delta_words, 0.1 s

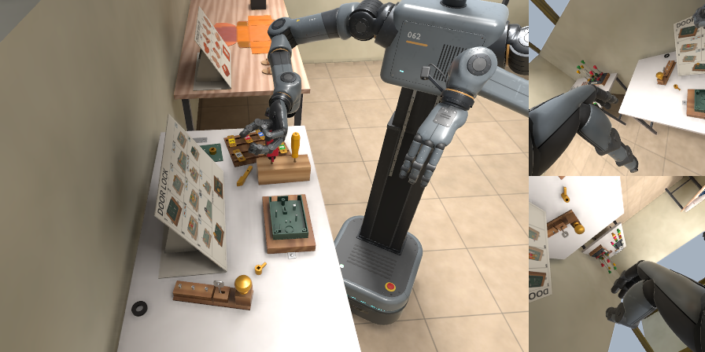R -40 610 777, -80 -8 -59, 53 37 -76, 28, tips 17 25 123, 26 69 125, 6 69 124, -13 40 67. L 346 581 662, 0 100 0, 62 0 78, 96, tips 17 13 122, 29 -106 123, 6 -107 125, -18 -107 121. Base. Camera 1005, 0 69 73, 100 1 0

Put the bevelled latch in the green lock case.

R left 30 down 41 away 29 tipnear 4 cw 11 tipright 25 open 1t500500500i500500500m500500501r500500500 L right 0 B500500500
